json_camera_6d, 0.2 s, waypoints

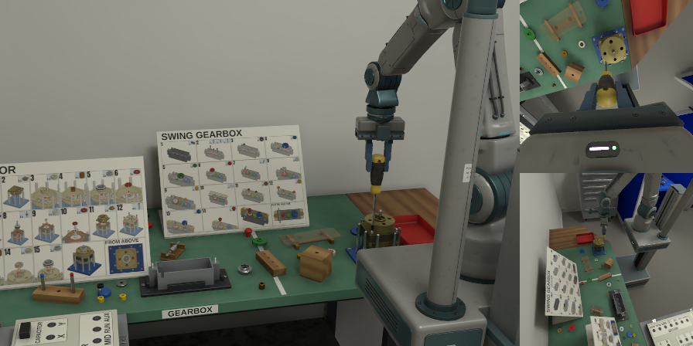R 289 -16 1644, -1 95 31, 100 0 3, 31. Base. Camera 846, 2 -93 -36
{"arm": {"position": [0.289, -0.016, 1.644], "rotation": [-0.030, -0.308, 0.951, 1.000, -0.002, 0.031], "gripper": 0.031}, "base": [0.000, 0.000, 0.000]}

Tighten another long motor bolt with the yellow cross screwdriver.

{"arm": {"position": [0.288, -0.016, 1.643], "rotation": [-0.513, -0.266, 0.816, 0.858, -0.173, 0.483], "gripper": 0.022}, "base": [0.000, 0.000, 0.000]}
